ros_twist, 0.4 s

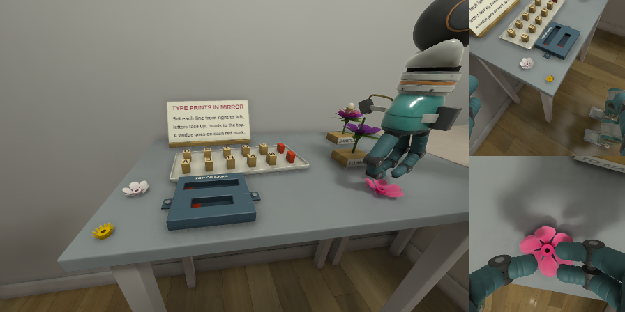R 370 -374 35, 0 0 -100, 12 -99 0, 15, tips 0 -17 129, 12 15 131, -12 16 131. L 362 235 241, 28 -69 -67, -95 -32 -7, 126, tips 0 75 145, 12 -74 147, -12 -74 147. Base. Head -17 26. Camera 194 -27 208, 86 -26 -44, -29 -96 0

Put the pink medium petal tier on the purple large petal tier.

right_twist: {linear: {x: 0.001, y: 0.000, z: -0.065}, angular: {x: 0.00, y: 0.00, z: 0.00}}
right_gripper: {position: 0.015}
right_thumb: {thumb_x: 0.000, thumb_y: 0.000, thumb_z: 0.000}
right_index: {index_x: 0.000, index_y: 0.000, index_z: 0.000}
right_middle: {middle_x: 0.000, middle_y: 0.000, middle_z: 0.000}
left_twist: {linear: {x: 0.000, y: 0.000, z: 0.000}, angular: {x: 0.00, y: 0.00, z: 0.00}}
left_gripper: {position: 0.126}
left_thumb: {thumb_x: 0.000, thumb_y: 0.000, thumb_z: 0.000}
left_index: {index_x: 0.000, index_y: 0.000, index_z: 0.000}
left_middle: {middle_x: 0.000, middle_y: 0.000, middle_z: 0.000}
cmd_vel: {linear: {x: 0.000, y: 0.000}, angular: {z: 0.000}}
head: {pan: 0.00, tilt: 0.00}
